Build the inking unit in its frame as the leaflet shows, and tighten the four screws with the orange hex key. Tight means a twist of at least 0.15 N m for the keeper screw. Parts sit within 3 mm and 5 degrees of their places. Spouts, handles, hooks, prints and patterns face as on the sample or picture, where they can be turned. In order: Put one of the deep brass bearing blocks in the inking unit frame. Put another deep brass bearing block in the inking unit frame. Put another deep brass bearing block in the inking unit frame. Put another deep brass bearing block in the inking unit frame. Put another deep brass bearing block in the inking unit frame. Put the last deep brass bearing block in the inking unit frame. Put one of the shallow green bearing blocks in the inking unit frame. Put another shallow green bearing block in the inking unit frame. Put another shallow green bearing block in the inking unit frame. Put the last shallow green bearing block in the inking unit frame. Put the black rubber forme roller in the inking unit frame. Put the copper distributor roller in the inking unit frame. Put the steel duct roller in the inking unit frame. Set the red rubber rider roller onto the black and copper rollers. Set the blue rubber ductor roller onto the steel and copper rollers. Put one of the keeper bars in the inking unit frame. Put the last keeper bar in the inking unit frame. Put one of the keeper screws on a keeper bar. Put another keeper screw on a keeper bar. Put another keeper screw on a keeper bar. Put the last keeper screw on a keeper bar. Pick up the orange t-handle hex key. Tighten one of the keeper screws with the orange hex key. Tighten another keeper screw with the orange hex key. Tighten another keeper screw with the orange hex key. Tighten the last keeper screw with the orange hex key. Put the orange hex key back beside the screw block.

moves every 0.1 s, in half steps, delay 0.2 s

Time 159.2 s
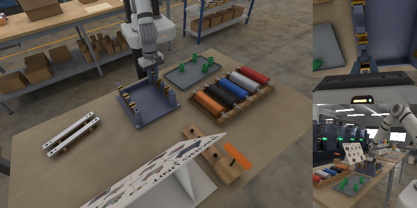C547 R485625407500600500415500447022e476495467

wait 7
R500500500500500500511
hold
hold
hold
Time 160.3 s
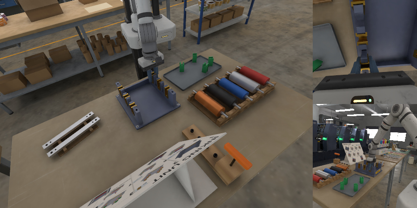C547 R485625407500600500415500447022e476495467

hold
hold
R500494500
R500478500
R500460500500498500500
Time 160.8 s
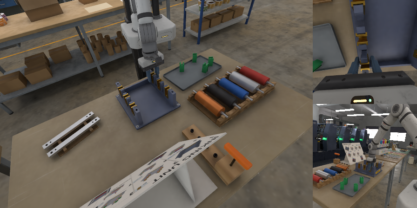C547 R485625407500600500415500447033e476495467

R502442501500494500500
R507434504500488500500
R524440519500476500500
R542456535500468500500
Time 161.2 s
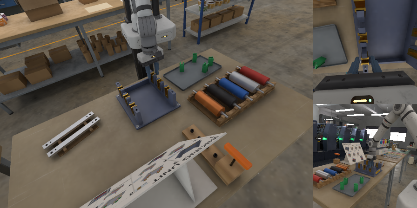C547 R486615407500600500417500445033e475489474

R556478549500466500500
R561494552500464500500
R565500554503464499500
R565500554503464499500
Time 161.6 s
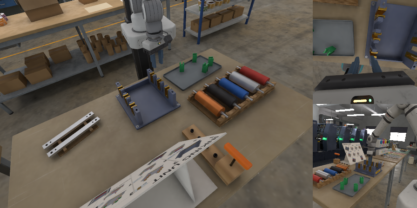C547 R495607415500600499432499427033e479484482

R565500554500466500500
R565500554500466500500
R565500554501464498500
R561506552501464498500
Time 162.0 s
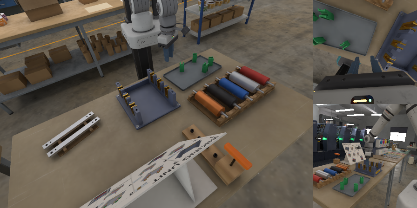C547 R510607427499600500454500411033e486481488

R551528545500466500500
R538548531500468500500
R521556516501472498500
R509548505501478498500
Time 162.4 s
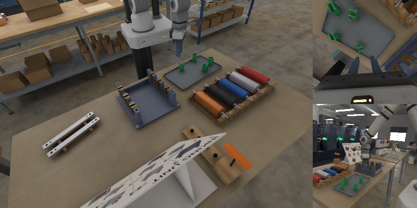C547 R522611437499600500479499402033e492483490

R501530503500486500500
R501516503500494500500
R500508500
R500504500500498500500
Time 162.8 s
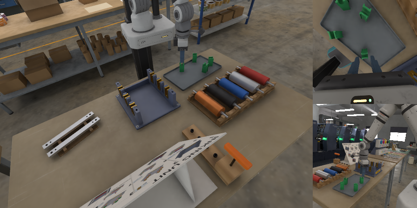C547 R524620439500600500494500400033e495486485

hold
R500500500
hold
hold
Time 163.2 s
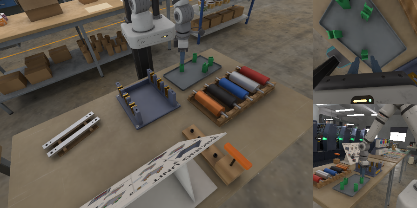C547 R524621439500600500495500400033e496486485

R500516500
R500534500500502500500
R500544500
R500546500
R500540500
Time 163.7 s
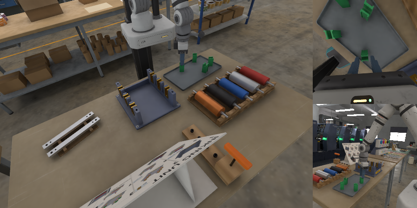C547 R524626439500600500494500400033e498490481

R500528500
R500514500
hold
hold
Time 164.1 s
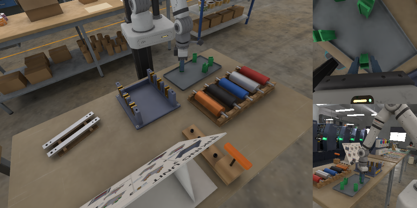C547 R524634439500600500494500400033e500493477

R500498500500500500467
hold
hold
hold
hold
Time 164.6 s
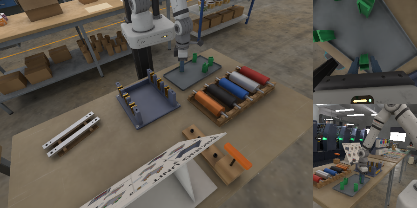C547 R524634439500600500494500400025e500493477

hold
R500496500
R500480500
R499460502
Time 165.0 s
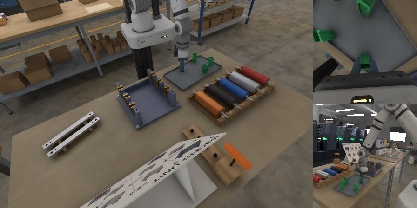C547 R524633439500600500494500400022e500493478

R499442502
R498430499500502500500
R496418495500510500500
R489412487500518500500
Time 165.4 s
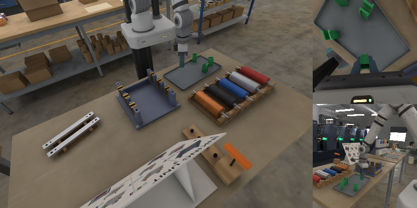C547 R524622438500600500493500400022e496487484

R474416468500522500500
R457430448500526500500
R445454433500526500500
R438474425500526500500
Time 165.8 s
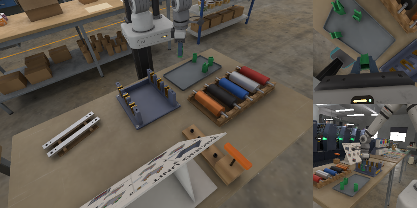C547 R518604432500600500477500403022e487480492

R435490421500526500500
R436498419500526500500
R436500419499526502500
R434500419499526502500
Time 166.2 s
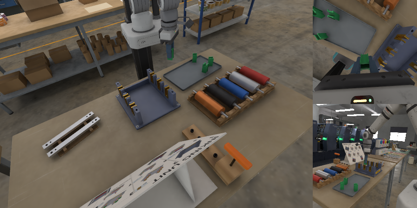C547 R504601415501600500459501409022e482483484

R433500420499526502500
R433500420500526500500
R435500421500526500500
R435500421499526502500
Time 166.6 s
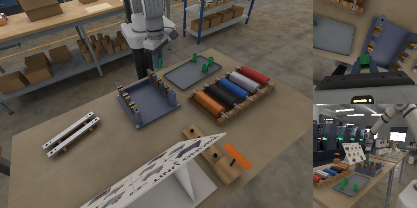C547 R490601397500600501441501419022e476489473

R434498419497526501500
R434498419498526499500
R435500421500524500500
R438504425499524502500
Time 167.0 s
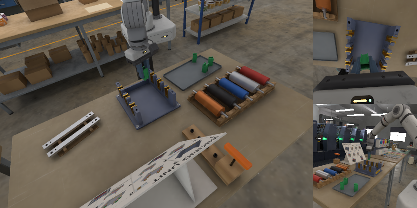C547 R475601380501600500426501432022e470499462

R447506437499522502500
R460508452500516500500
R475506469498510499500
R488506485497506501500
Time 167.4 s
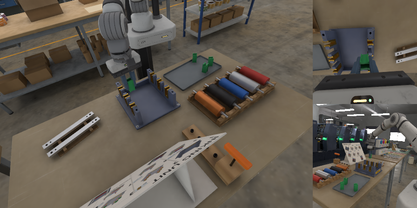C547 R464602366500600501417501444022e464510453

R494504495
R499502497
hold
hold
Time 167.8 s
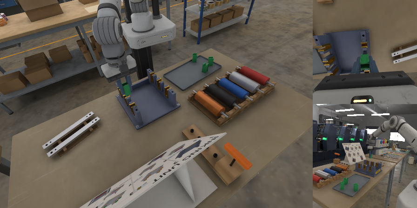C547 R462603363500600500415500447022e463512451

R499500502
hold
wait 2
R500516500
R499532502
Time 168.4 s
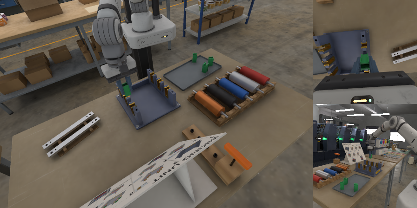C547 R462603363500600500415500447022e463512451

R499536502
R500528500
R500520500
R500516500
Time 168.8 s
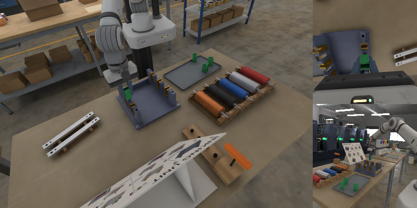C547 R462610363500600500415500447022e463515450

R500518500
R500522500
R500534500
R500542500
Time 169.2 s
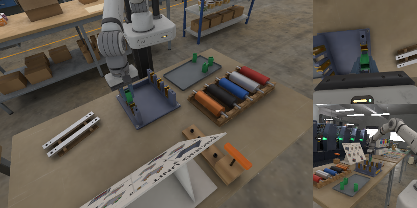C547 R462614363500600500415500447022e463516448

R500540500
R500534500
R500526500
R500516500
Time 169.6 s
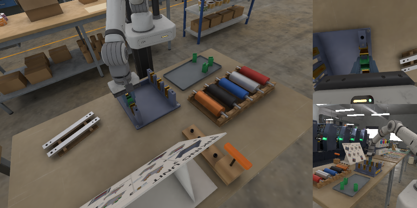C547 R462623364500600500415500447022e463520446

R500506500
R500502500
hold
hold
R500502500500500500511
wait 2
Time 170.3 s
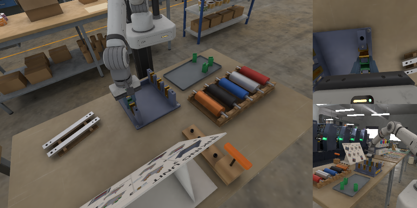C547 R462625364500600500415500447022e463521446

hold
hold
hold
R500486500
R500466500
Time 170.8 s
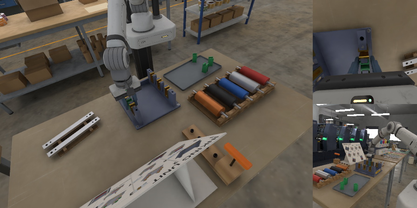C547 R462625363500600500415500447033e463521446

R502444501
R503424504500498500503
R520422517500496500500
R547432536500494500500
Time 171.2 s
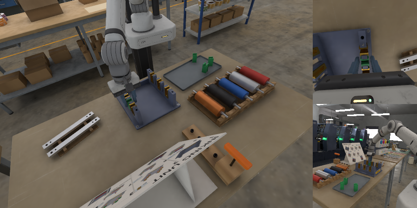C547 R462616364500600500415500447033e463516449

R572454553502492501500
R582480563502492501500
R586496565501492498500
R588500566501492498500
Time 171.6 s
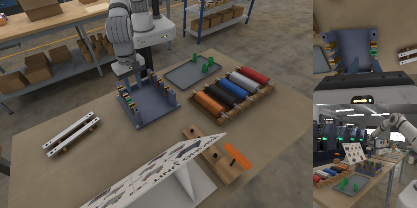C547 R474604372499600500418499442036e470504458

R588500566500492500500
R588500566500492500500
R587500567501492498500
R587500567501492498500
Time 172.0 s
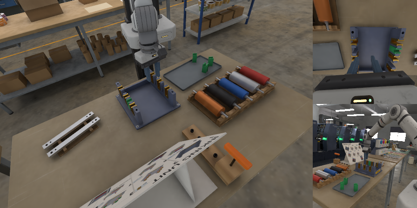C547 R493604386500600499422499438036e479496466

R588498566500492500500
R589498564500492500500
R586500565502492501500
R586500565503492499500
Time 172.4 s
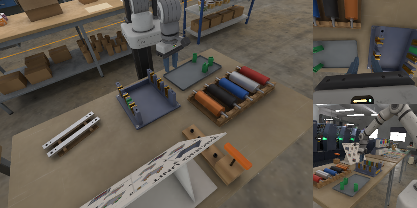C547 R512604401500600499426499433036e488491474

R588500566501492498500
R588500566500492500500
R588500566500492500500
R586500565501492498500
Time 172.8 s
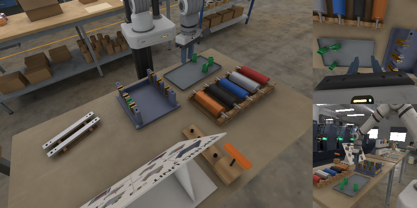C547 R531604415500600500430500429036e496489481

R581516560501494498500
R572542553500494500500
R552562538500492500500
R529566522501492498500
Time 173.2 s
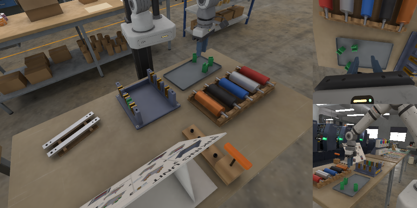C547 R550607429500600500434500425036e506490486

R512554508
R504534502
R500518500
R500506500500498500500
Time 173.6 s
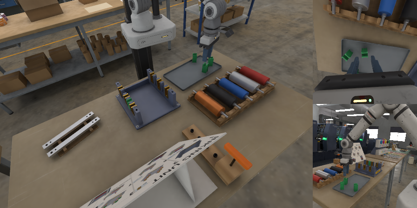C547 R556619433500600500437500422036e511495483

R497502501
hold
R500500500
hold
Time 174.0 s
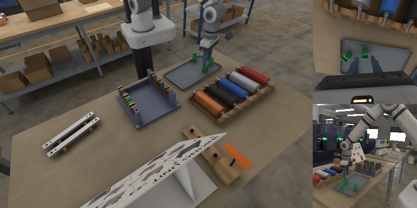C547 R556621433500600500438500422036e512496482

hold
R500516500
R500534500
R500546500
R500546500
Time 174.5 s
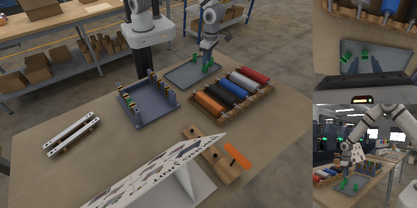C547 R556625433500600500438500422036e513498481

R499538502
R500528500
R500514500
hold
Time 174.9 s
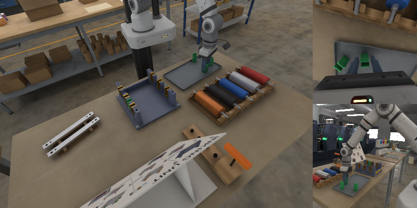C547 R556633433500600500438500422036e516503478

hold
R500500500500500500464
R500500500
hold
hold
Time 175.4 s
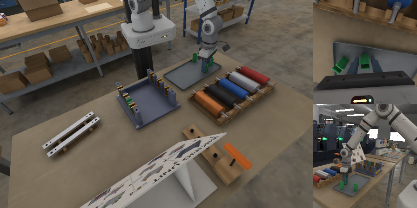C547 R556634433500600500438500422035e516503477

hold
hold
R500488500
R500468500
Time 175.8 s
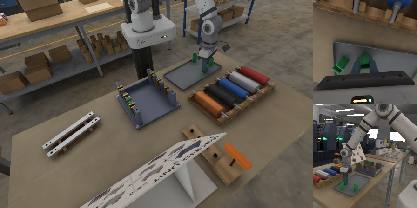C547 R556634433500600500438500422022e516503477

R500446500
R499430502
R494420499500502500500
R486410493500506500500
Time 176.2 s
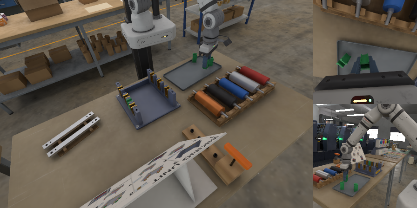C547 R556623433500600500438500422022e512497481

R466410483500508500500
R443424471500508500500
R425446459500508500500
R413470450500508500500
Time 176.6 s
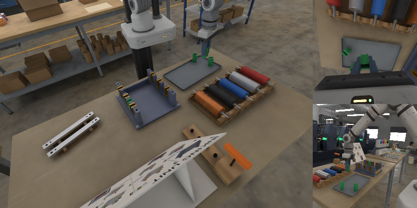C547 R548605429500600500434500425022e503488487

R407488449500508500500
R405496449499508502500
R405498449499508502500
R405500449500508500500
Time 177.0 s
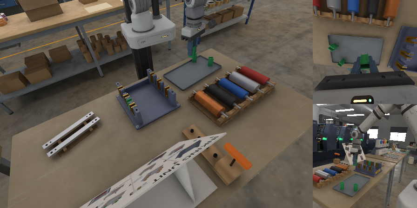C547 R528601418501600500429500429022e492486484

R405500449500508500500
R405500449499508502500
R405500449499508502500
R406500447500508500500
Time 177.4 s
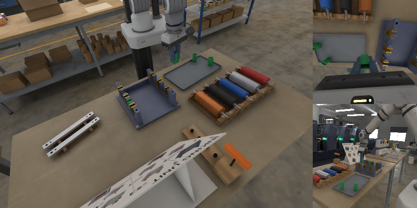C547 R507601407501600500425500434022e483487479

R405500449500508500500
R405500449499508502500
R405498449499508502500
R405498449499508502500
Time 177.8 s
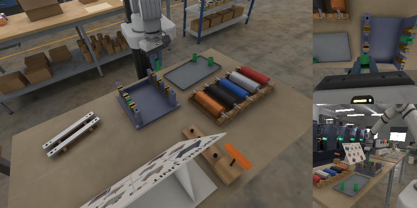C547 R486601396501600500421500438022e474490472

R405500449500508500500
R406502447500508500500
R414504453499508502500
R428506461499508502500
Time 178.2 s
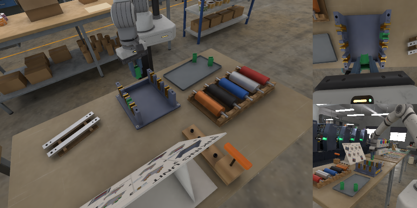C547 R466601384501600500418501443022e465496465

R449506472
R471508483500502500500
R486506493
R495504497
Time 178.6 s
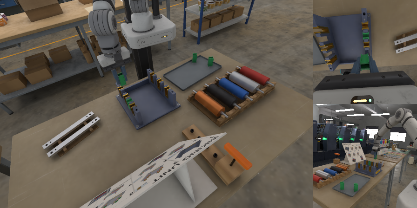C547 R454602378500600500416500446022e460501460

R498502499
hold
hold
hold
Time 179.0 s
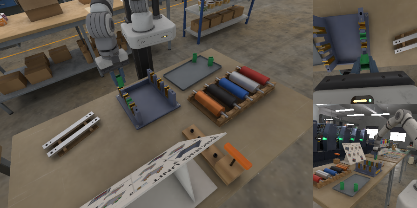C547 R453603377500600500415500447022e459501460

hold
R502516501
R502532501
R500534500
R500528500
R499522502
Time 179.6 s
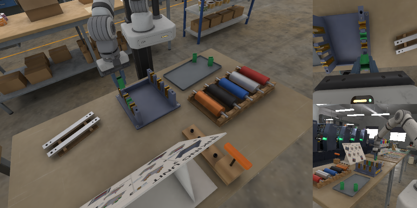C547 R453608377500600500415500447022e459503458

R500518500
R500516500
R499520502
R500534500
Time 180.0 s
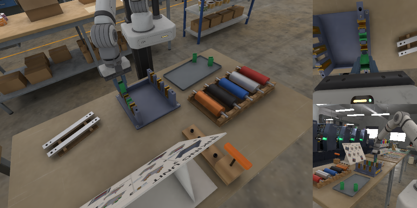C547 R453612377500600500415500447022e459505457

R500542500
R500540500
R500534500
R500526500
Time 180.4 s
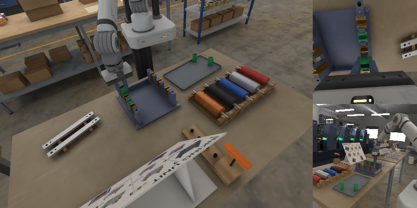C547 R453620377500600500415500447022e459509454

R500516500
R500506500
R500502500
hold
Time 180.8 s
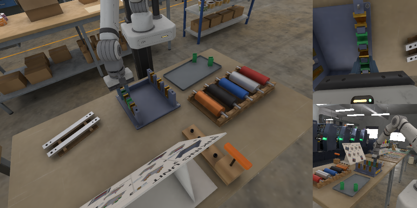C547 R453625377500600500415500447022e459511452

hold
R500502500500500500511
hold
hold
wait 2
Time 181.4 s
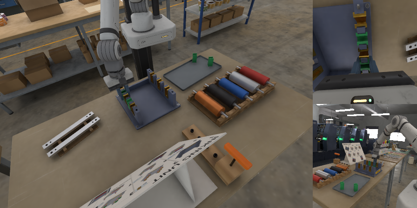C547 R453625377500600500415500447032e459511452

hold
R500488500
R500470500
R501446503500502500500
R503428504500504500503
